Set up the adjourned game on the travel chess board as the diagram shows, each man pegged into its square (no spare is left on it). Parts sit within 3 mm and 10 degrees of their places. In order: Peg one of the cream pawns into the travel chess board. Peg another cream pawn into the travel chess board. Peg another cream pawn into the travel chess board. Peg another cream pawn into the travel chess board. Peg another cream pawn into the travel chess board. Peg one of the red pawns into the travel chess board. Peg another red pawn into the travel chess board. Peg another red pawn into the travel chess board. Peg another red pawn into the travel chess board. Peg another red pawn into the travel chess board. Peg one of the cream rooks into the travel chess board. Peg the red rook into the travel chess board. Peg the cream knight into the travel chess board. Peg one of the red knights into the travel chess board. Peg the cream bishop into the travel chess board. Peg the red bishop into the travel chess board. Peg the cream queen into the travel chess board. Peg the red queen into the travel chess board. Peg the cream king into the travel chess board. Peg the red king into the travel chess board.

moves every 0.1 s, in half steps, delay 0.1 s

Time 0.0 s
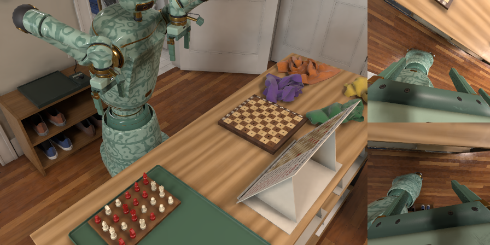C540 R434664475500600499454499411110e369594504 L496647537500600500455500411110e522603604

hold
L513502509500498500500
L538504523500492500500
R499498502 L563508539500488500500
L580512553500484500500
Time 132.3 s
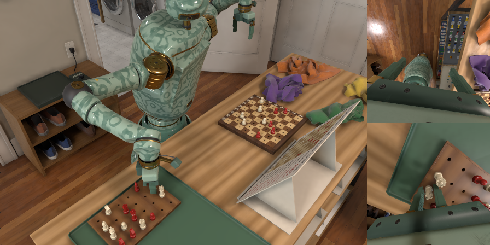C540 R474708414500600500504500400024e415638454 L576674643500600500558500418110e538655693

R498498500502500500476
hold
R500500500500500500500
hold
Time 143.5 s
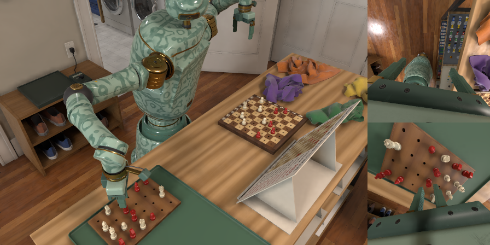C540 R454695392500600500504500400025e415640453 L576674643500600500558500418110e538655693

R500540500
R500548500
R498544500
R498534502e500516496
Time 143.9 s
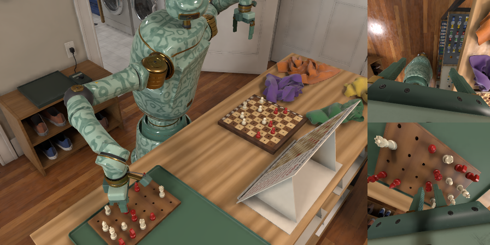C540 R454703392500600500504500400025e416642453 L576674643500600500558500418110e538655693

R500524502e498512500
R500514500
R500506500
hold
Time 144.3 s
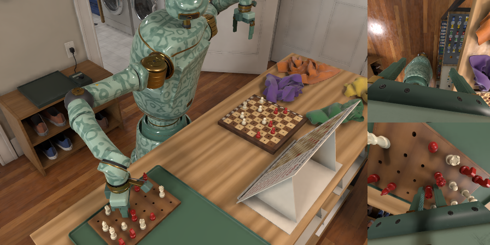C540 R454708392500600500504500400025e416644453 L576674643500600500558500418110e538655693

hold
R498500502500500500476
hold
hold
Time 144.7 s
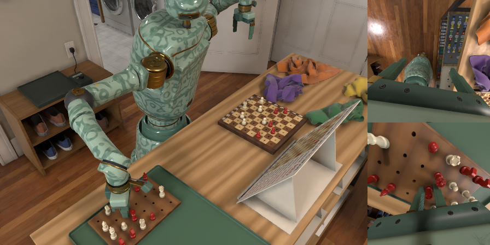C540 R454708392500600500504500400017e416644453 L576674643500600500558500418110e538655693

R500498500
hold
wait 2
R500488500
R500472500
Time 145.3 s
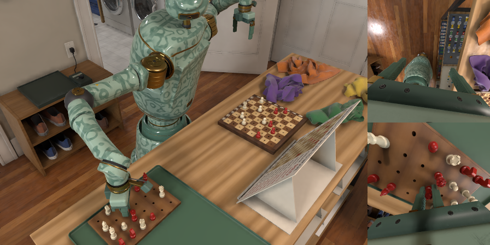C540 R454708392500600500504500400017e416643453 L576674643500600500558500418110e538655693

R500448500
R502436502
R522446515
R549466530
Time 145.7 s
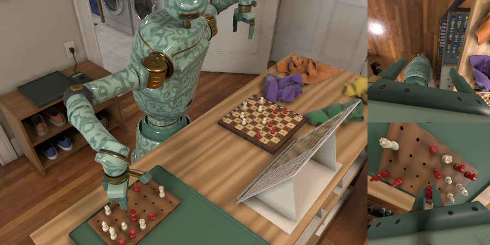C540 R454696392500600500504500400017e415641453 L576674643500600500558500418110e538655693

R571478543e509496493
R584482551e514498488
R590484555e521500480
R590488557
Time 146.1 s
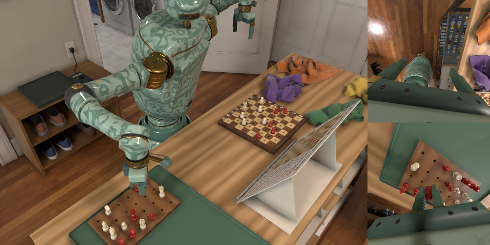C540 R470692402500600499504499400017e417640452 L576674643500600500558500418110e538655693

R590492555
R592494556
R592496556
R590498555
